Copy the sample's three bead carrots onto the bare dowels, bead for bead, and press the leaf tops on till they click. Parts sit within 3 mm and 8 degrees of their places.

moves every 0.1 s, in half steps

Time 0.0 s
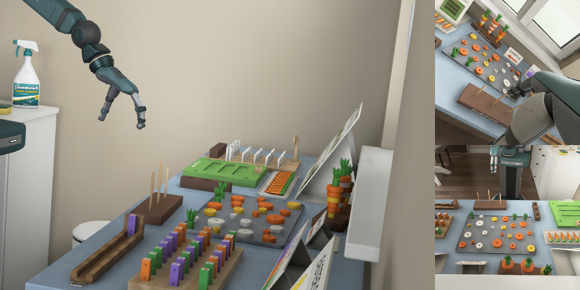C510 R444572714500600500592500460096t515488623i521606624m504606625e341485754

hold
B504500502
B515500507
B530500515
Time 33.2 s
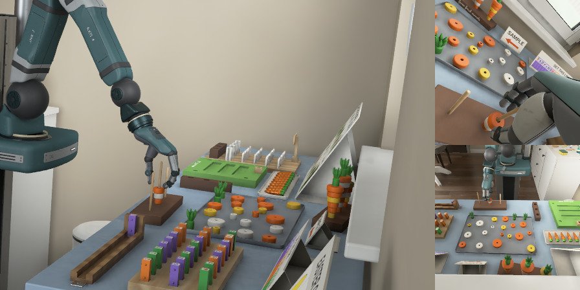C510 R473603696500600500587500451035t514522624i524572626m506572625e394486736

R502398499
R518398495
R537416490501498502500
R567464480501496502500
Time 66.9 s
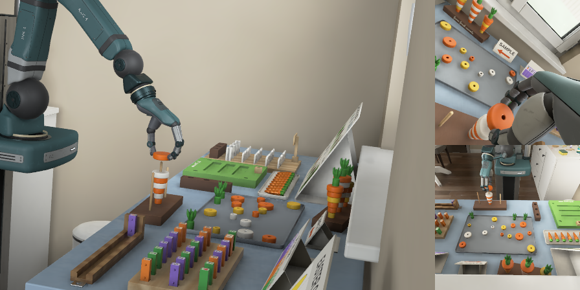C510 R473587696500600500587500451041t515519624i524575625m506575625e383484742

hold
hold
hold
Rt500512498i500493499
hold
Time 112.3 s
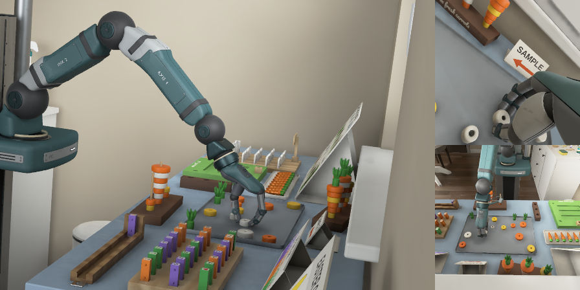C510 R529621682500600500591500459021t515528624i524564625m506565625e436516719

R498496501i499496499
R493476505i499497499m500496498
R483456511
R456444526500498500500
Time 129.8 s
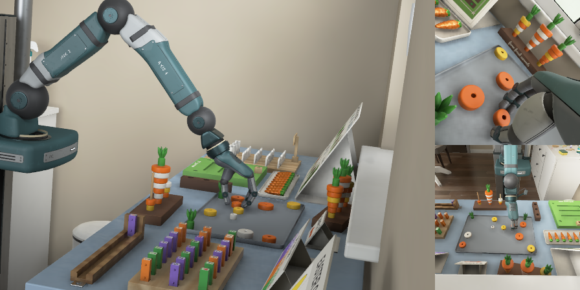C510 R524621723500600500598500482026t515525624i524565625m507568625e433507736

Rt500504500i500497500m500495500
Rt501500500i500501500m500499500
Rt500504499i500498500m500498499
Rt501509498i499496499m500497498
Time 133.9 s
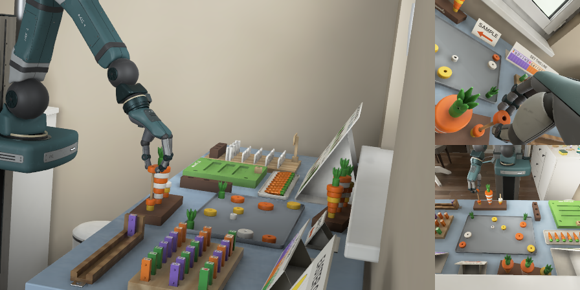C510 R470592679500600500580500439021t515528624i524562625m507565625e390485735

R500508500
R498508501
hold
hold
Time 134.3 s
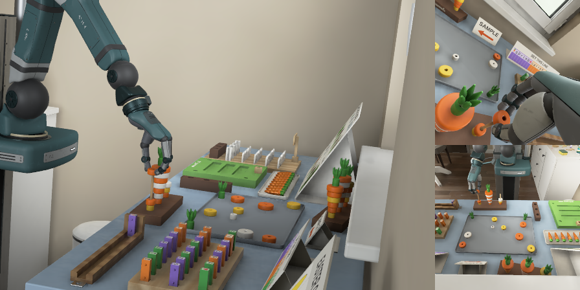C510 R470593679500600500580500439021t515528624i524562625m507565625e390485735

hold
R500516500
R500536500
R502554499
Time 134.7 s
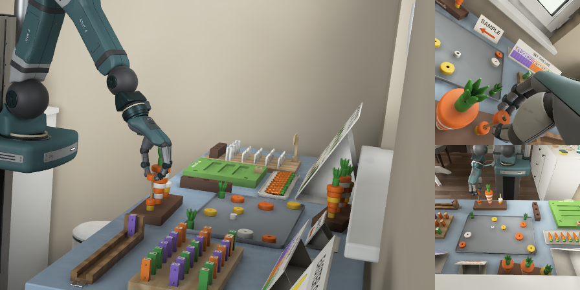C510 R470598679499600500580500439021t515528624i524562625m507565625e392486733

R500560500
R500552500
R500538500
R500520500
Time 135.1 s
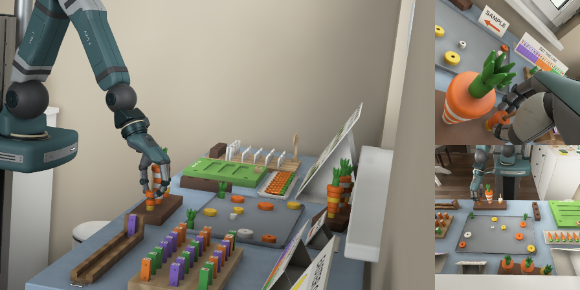C510 R470607679499600500580501439021t515528624i524562625m507565625e399489729

hold
Rt502508499
hold
Rt501506499i499497499
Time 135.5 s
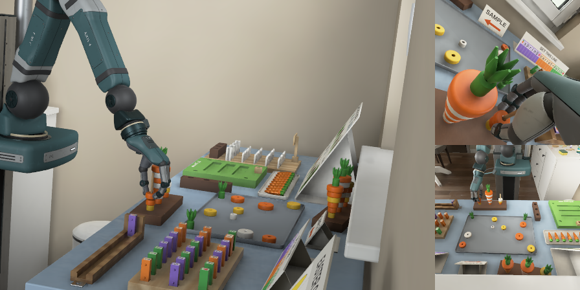C510 R470608679500600500580500439021t516528624i524562625m507565625e399489728

R500502500t500502500i500499500m500499500
Rt499499499i500501500m500501500
R500502500t499497499i500503500m500504500
R500498500t499495500i500505500m500506500
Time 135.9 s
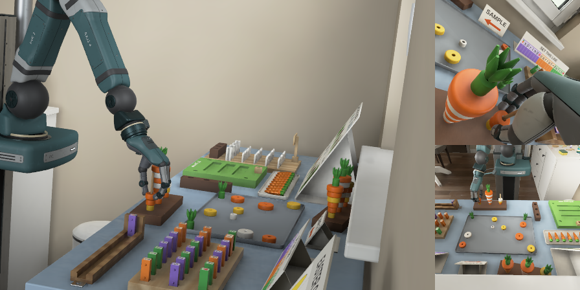C510 R470609679500600500580500439025t515525624i524564625m507567625e399489728

R500478500t500493500i500509500m500507500
R500452500t500496500m500504500
R500424500
R504408499
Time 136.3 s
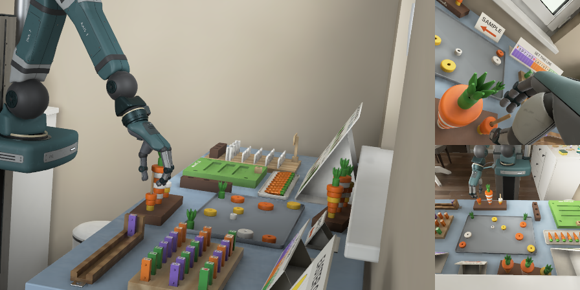C510 R470600679500600500580500439037t515521624i524572625m507573625e394487732

R524418491500498500500
R551440482t500500501
R577480472500496500500
R590508467500494500500m499500500
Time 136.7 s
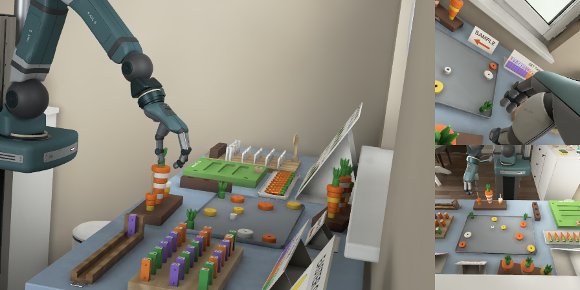C510 R481588674500600500581500441037t515521625i524573625m507573625e394487733

R597526467500494500500
R598532466499494498500
R598532466499494498500
R598532466
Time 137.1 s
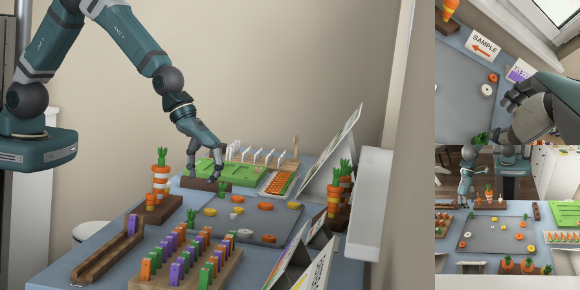C510 R502594667499600500583501445037t515521625i524573625m506573625e410495723

R597532467499496498500
R597534467499496498500
R598534466499496498500
R598534466499496498500
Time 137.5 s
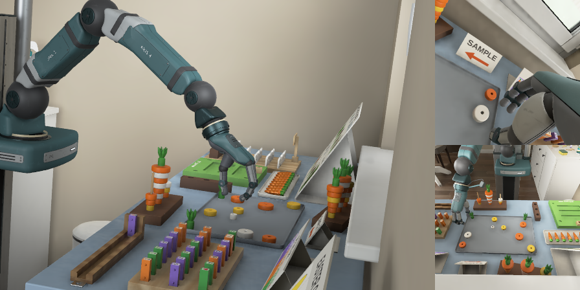C510 R522600660499600501585501447037t515521625i524573625m506573625e426508715

R597534467
R591534469499496496500
R572532474
R549528483
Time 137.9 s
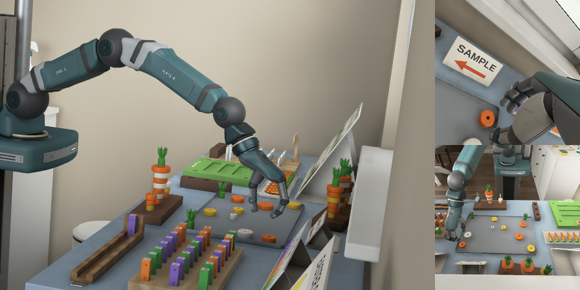C510 R538607654499600500586501449037t515521625i524573625m506573625e438526709

R525516492
hold
R500502500
hold
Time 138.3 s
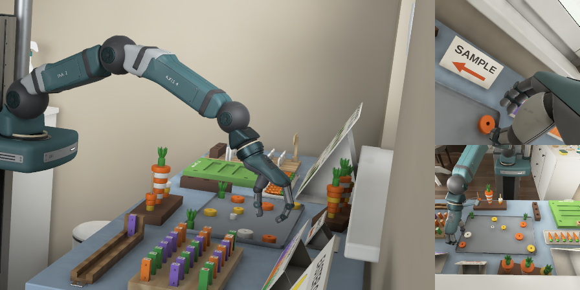C510 R540608653500600500586500449037t515521625i524573625m506573625e441530708

hold
hold
R500516500
R503536501
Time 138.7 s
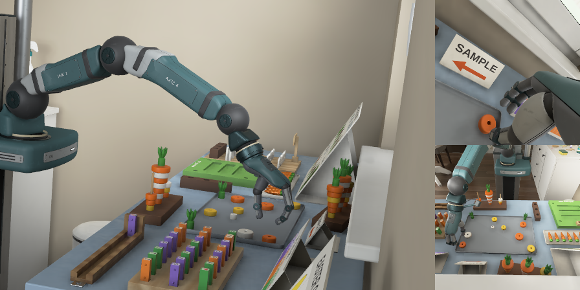C510 R540609653500600500586500449037t515521625i524573625m506573625e441530708

R503550501
R500548500
R500540500
R500528500
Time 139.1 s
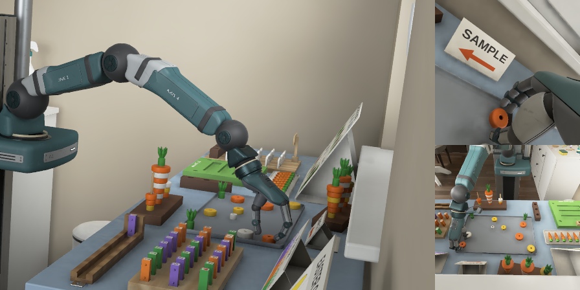C510 R540619653500600500586500449037t515521625i524573625m506573625e442535707

R500516500
hold
hold
hold
Rt500506500i500495500m500495500
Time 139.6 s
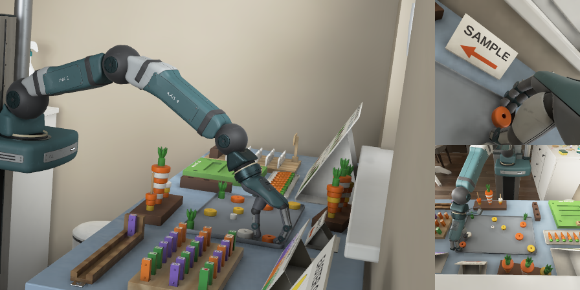C510 R540621653500600500586500449036t515521625i524573625m506573625e443536706

hold
Rt500506500m500495500
Rt500501500m500498500
Rt501506499i499498500m500498499
Rt501511497i499496499m500496498
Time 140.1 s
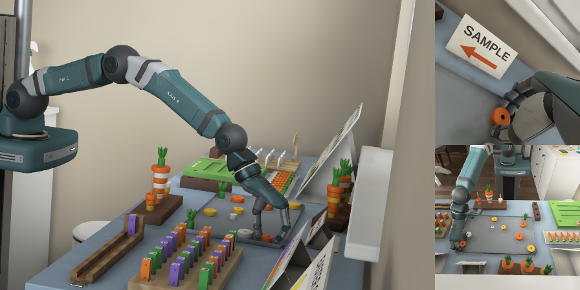C510 R540621653500600500586500449028t515525625i524569625m506568626e443536706

Rt501514496i499494499m500494498
Ri499494498m500494498
Ri499492498m500493498
Rt501512497
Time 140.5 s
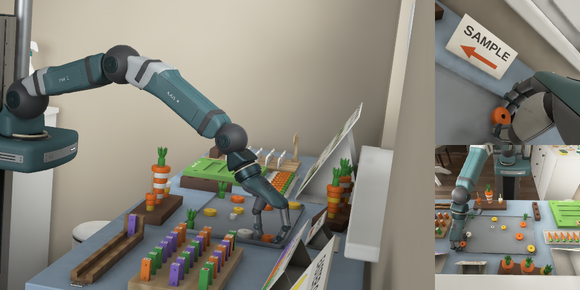C510 R540621653500600500586500449025t515528624i524568625m506568625e443536706

hold
Ri499493499
hold
R497486503
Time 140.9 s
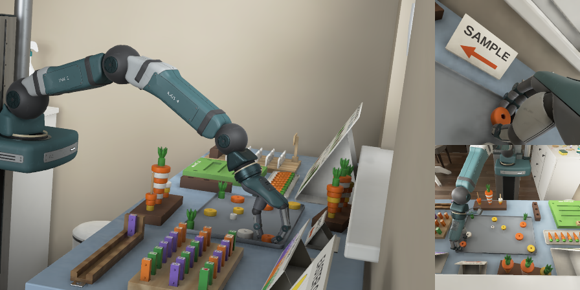C510 R540621653500600500586500449025t515527624i524568625m506567625e443536706

R490464508
R473450525500498500500
R448448548501496502500
R427454567501496502500
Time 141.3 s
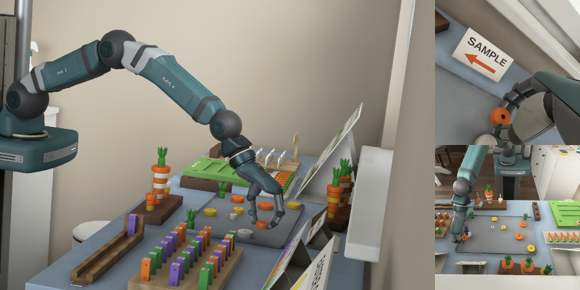C510 R535612658500600500587500450025t515527624i524568626m506567625e438524710

R418462575500496500500
R416468576501496502500
R416470576501496502500
R416470578501494502500
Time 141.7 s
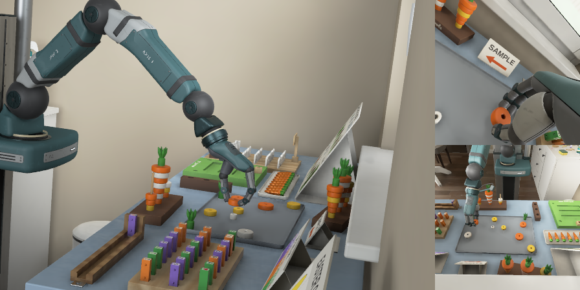C510 R518605674501600500588499453025t515527624i524568626m506567625e425505720

R417470579501494502500
R416470578501494502500
R416470578501494504500
R416470578501494504500
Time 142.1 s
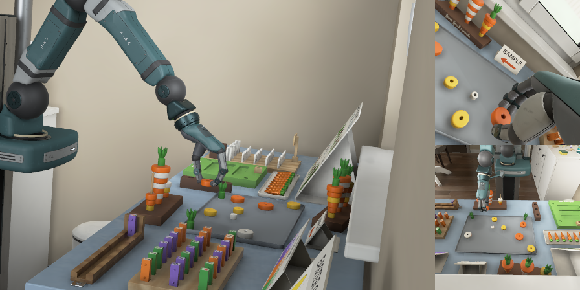C510 R500599690501600499590499457025t515527624i524568626m506567625e410492730

R416472578501492502500
R417472579501492502500
R417474579501492502500
R430486568501492502500
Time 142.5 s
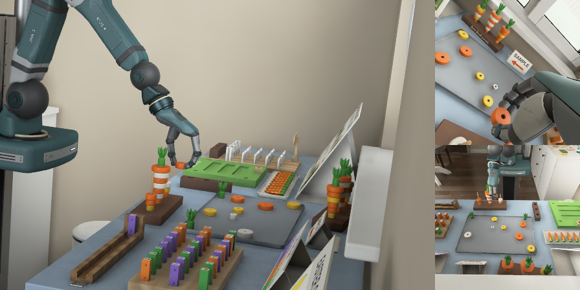C510 R483593706501600499592499462025t515527624i524568626m506567625e391485740

R450504549501494502500
R473512530
R490508513
R498502505501500502500
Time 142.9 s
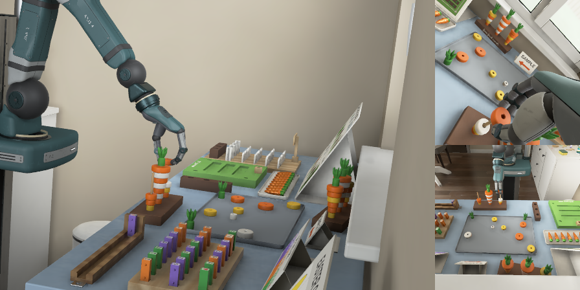C510 R476594713501600500594499465025t515527624i524568626m506567625e385484743

hold
hold
hold
hold
R502502499
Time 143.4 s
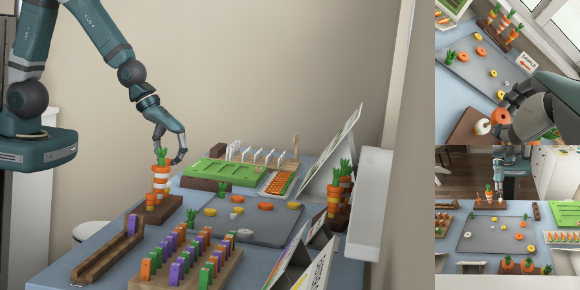C510 R476594713500600500594500465025t515527624i524568626m506567625e385484743

R504504499
R504506499
R502506499
R500508500
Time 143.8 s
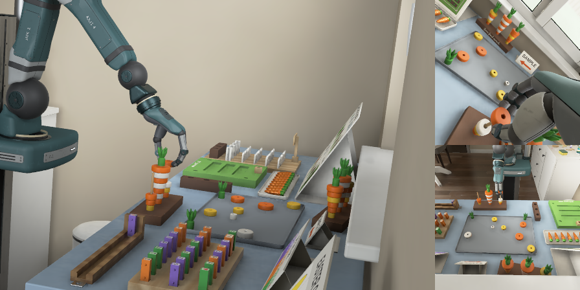C510 R476595713500600500594500465025t515527624i524568626m506567625e386484742

R498508501
R498508501
R500506500
hold
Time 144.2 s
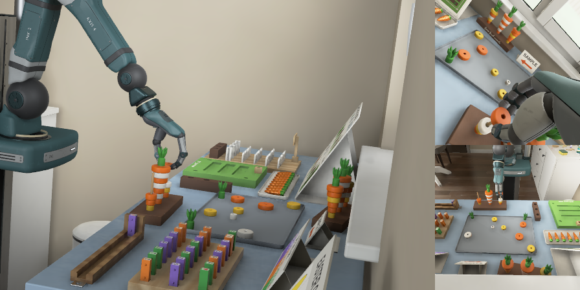C510 R476597713500600500594500465025t515527624i524568626m506567625e387484742

R500502500
hold
hold
R500518500
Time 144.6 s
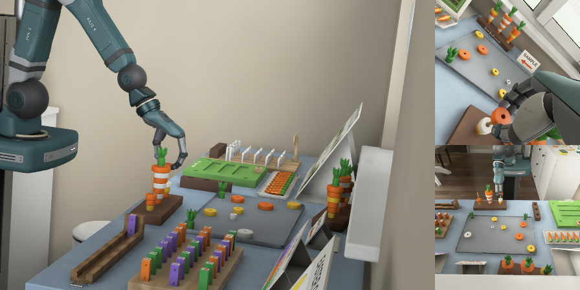C510 R476597713500600500594500465025t515527624i524568626m506567625e387484742

R500534500
R500540500
R500534500
R500520500
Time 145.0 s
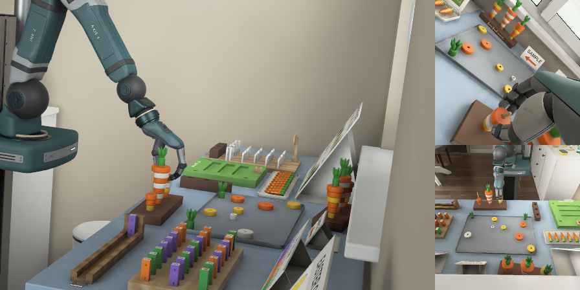C510 R476605713500600500594500465025t515527624i524568626m506567625e393486740

hold
hold
hold
R500502500t500509498i499495499m500496499
R500504500t500503500i500498500m500498500
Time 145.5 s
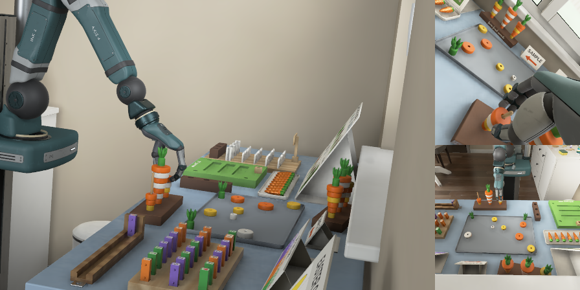C510 R476605713500600500594500465025t515527624i524568626m506568625e394486739

Rt500499500i500501500m500501500
R500496500t500497500i500503500m500503500
R500476500t500496500i500505500m500505500
R500452500
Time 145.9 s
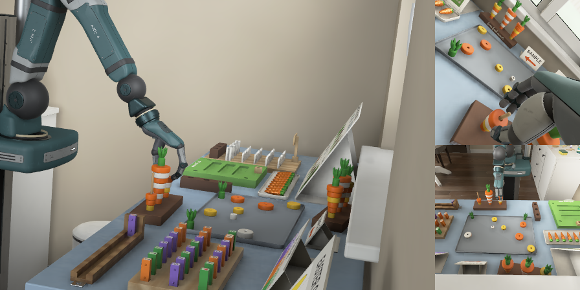C510 R476602713500600500594500465033t514523625i524572626m506571626e393485740

R504426499m500502500
R512418493t501498500
R541454480
R572506465500502500500
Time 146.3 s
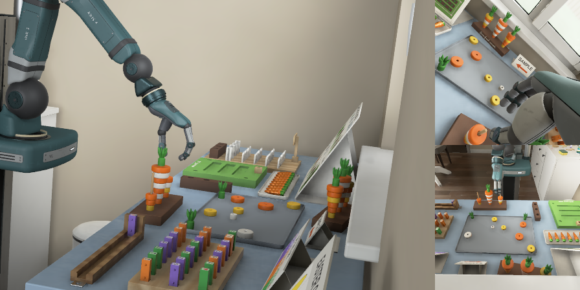C510 R482590710500600500594500465036t515521625i524573626m506572626e386484742

R589544459
R585554459500502500500i500499500
R579556461
R577556461499502498500
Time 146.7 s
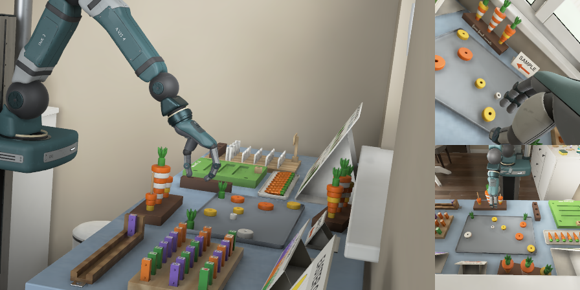C510 R499601701499600500593501463036t515521625i524572626m506572626e407490734

R561552470
R538540481
R518522491
hold
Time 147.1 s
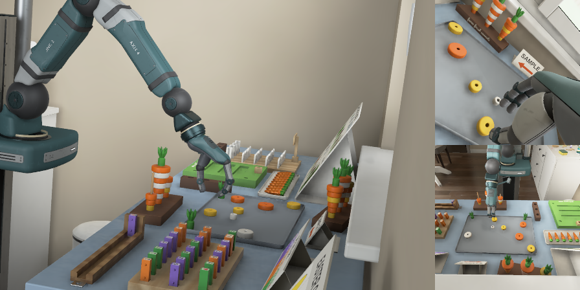C510 R507608698500600500593500463036t515521625i524572626m506572626e417497730

hold
hold
R500514500
R501528502
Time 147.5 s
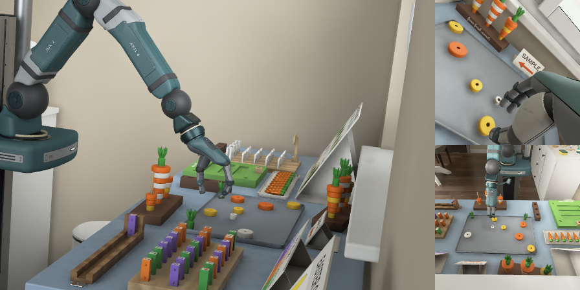C510 R507610698500600500593500463036t515521625i524572626m506572626e418497729

R503538501
R500538500
R500532500
R500524500
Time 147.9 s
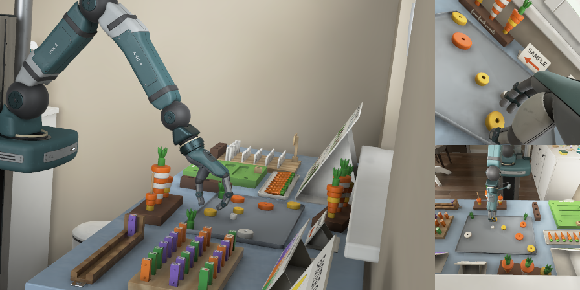C510 R507617698500600500593500463036t515521625i524572626m506572626e422500728

R500516500
R500508500
R500504500
R502502499
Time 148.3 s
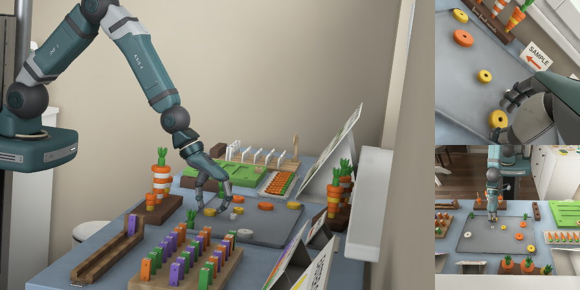C510 R507619698500600500593500463036t515521625i524572626m506572626e423501727

R506504498
R507506497
R506510498
R502510499
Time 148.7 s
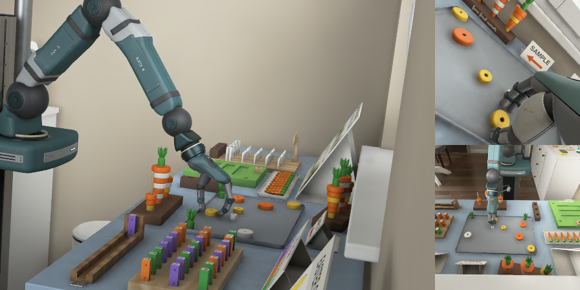C510 R508620698500600500593500463036t515521625i524572626m506572626e425502727

hold
hold
hold
Rt500506500i500493500m500495500
hold
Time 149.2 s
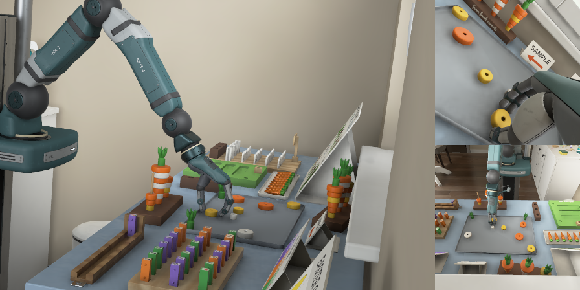C510 R508621698500600500593500463031t515523625i524569626m506570626e425503727

Rm500495500
Rt500502499i500497499m500499499
Rt500507498i499496498m500497498
Rt501512497i499494498m500495498
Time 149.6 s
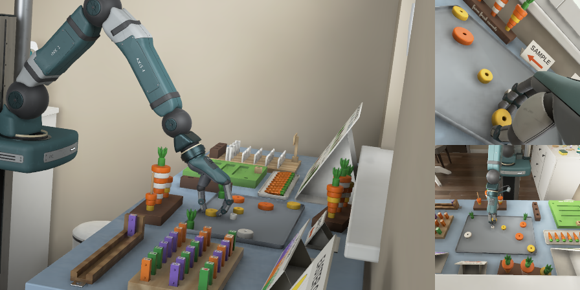C510 R508621698500600500593500463026t515525624i524566625m506568625e425503727

Rt501514496i499494498
Rt501513497m500495499
Rm500494498
Ri499493498
